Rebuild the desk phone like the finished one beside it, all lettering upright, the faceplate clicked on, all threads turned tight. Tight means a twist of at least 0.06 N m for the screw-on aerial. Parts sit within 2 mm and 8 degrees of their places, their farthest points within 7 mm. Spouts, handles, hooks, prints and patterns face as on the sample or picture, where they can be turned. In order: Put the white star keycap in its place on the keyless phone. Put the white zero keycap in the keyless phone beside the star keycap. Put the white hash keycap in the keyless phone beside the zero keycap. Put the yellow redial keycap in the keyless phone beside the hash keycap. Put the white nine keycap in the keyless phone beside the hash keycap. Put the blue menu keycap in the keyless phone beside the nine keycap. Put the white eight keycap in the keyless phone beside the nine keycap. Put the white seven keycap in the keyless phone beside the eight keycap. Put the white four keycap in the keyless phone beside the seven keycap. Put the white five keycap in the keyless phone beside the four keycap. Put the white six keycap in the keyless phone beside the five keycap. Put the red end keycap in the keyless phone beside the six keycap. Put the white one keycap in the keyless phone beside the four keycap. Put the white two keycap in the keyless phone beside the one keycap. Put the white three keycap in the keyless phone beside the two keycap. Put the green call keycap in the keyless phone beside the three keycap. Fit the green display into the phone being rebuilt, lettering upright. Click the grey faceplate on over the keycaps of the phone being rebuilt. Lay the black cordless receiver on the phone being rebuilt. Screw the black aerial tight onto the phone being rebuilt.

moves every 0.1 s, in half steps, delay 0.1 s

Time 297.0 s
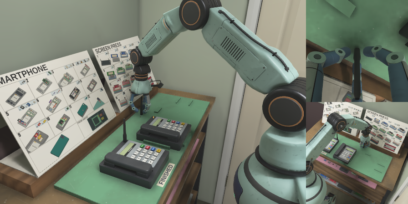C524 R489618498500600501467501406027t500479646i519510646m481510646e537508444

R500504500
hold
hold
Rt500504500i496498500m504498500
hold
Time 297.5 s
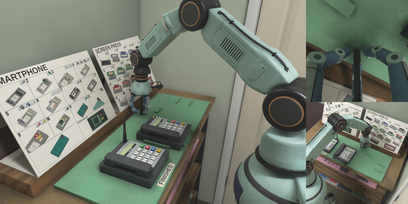C524 R489619498500600501467501406027t500479646i519510646m481510646e537508444

Rt500504500i496498500m504498500
Rt500504500i496498500m504498500
Rt500504500i496498500m504498500
Rt500504500i496498500m504498500
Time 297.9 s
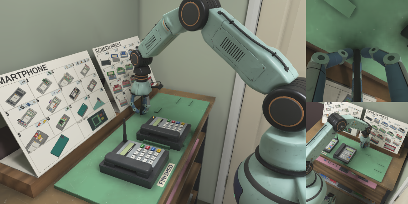C524 R489619499500600501467501406016t500484646i514508647m486508647e537508444

Rt500504500i496497500m504498500
Rt500504500i495497500m504497500
Rt500502499i497498498m503498498
Rt500506496i491495494m509495494
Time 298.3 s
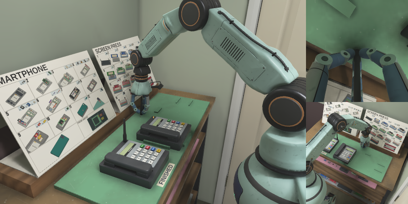C524 R489619499500600501467501406010t500487647i511506648m489506647e537508444

Rt500511494i485492490m515492490
Rt500512493i484491489m516491490
Ri485491490m515492491
hold
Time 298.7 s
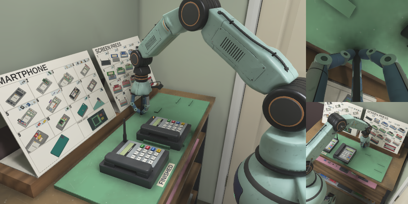C524 R489619499500600501467501406007t500488646i510506646m490506646e537508444

hold
R500488500
R501472498500498500500
R508456488500486500500
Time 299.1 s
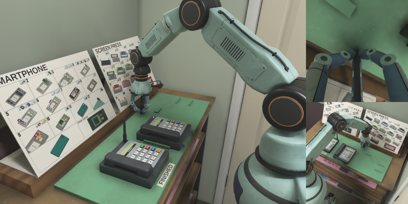C524 R489617499500600501467501405007t500488645i510506646m490506646e537508444

R516446477500472500500
R525450464500456500500
R532462454500444500500
R536474447500436500500
